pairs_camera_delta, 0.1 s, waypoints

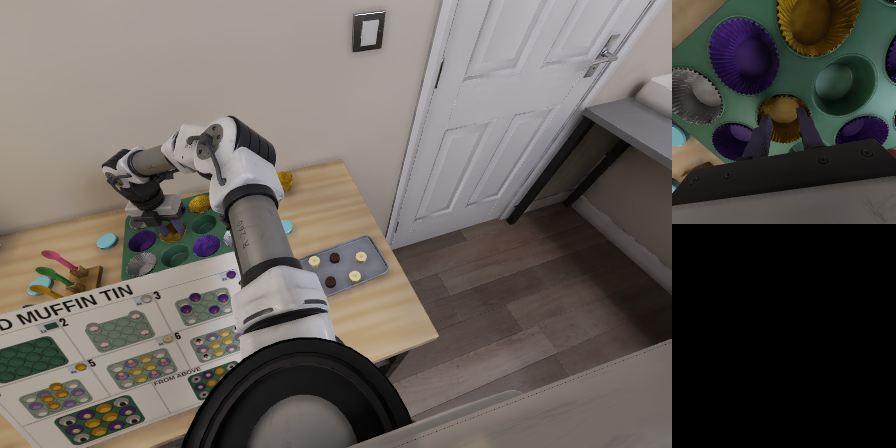R -448 20 786, -1 61 79, 100 -6 5, 33. Base. Head -16 52. Camera 669, 0 -62 -79

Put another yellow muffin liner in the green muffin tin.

position x=+0 y=+0 z=+0 rotation rx=+0.1 ry=+0.2 rz=-0.2 grip=-8 | base forward=+0 left=+0 turn_left=+0.0 | head pan=+0.6 tilt=+0.0
